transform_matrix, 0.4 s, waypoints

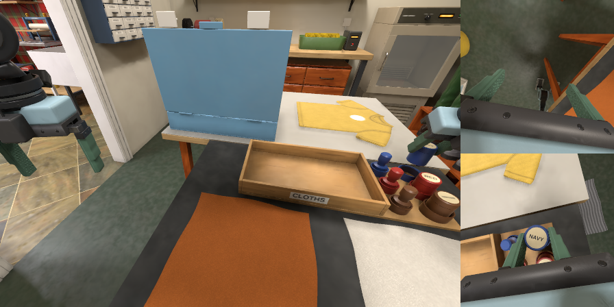R 583 -501 917, 47 -16 -87, -32 -95 1, 39. L 541 271 953, 0 0 -100, 0 -100 0, 110. Base. Camera 245 -8 1176, 81 -7 -59, -9 -100 0
right matrix: 0.825 -0.320 0.466 0.583 -0.276 -0.947 -0.163 -0.501 0.494 0.006 -0.870 0.917; gripper: 0.039
left matrix: 1.000 0.002 0.000 0.541 0.002 -1.000 -0.001 0.271 0.000 0.001 -1.000 0.953; gripper: 0.110
base: 0.000 0.000 0.000

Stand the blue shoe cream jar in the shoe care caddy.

right matrix: 0.824 -0.321 0.468 0.583 -0.276 -0.947 -0.162 -0.501 0.495 0.004 -0.869 0.875; gripper: 0.029
left matrix: 1.000 0.002 0.000 0.541 0.002 -1.000 -0.001 0.272 0.000 0.001 -1.000 0.953
